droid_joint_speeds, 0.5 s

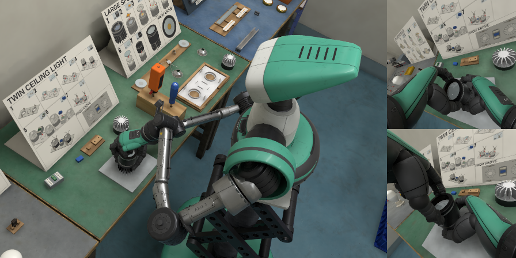R joints 12 21 -44 107 9 -31 81, 448 89 36, 11 85 -52, 99 -13 1, 50, tips 16 14 125, 24 77 126, 6 79 125, -10 43 56, -22 42 51. L joints 52 36 -64 122 21 -103 82, 446 88 101, 0 0 -100, -95 -30 0, 57, tips 16 -11 125, 24 -83 125, 6 -83 125, -10 -43 56, -22 -42 51. Torso joints 270. Base. Camera 208 972 1384, 3 -64 -77, -95 -26 18

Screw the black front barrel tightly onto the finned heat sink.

[0.00, 0.00, 0.00, 0.00, 0.00, 0.00, 0.00, 0.63, -0.003, 0.000, 0.000, 0.000, 0.000, 0.000, 0.001, 0.000, 0.002, 0.000, 0.000, 0.000, 0.000, 0.000, 0.000, -0.03, 0.01, -0.02, -0.02, -0.04, 0.04, 0.01, 0.56, -0.004, 0.033, 0.015, 0.000, -0.014, 0.004, 0.000, -0.016, 0.007, 0.000, 0.000, 0.000, 0.000, 0.000, 0.000, 0.000, 0.000, 0.000, 0.000]
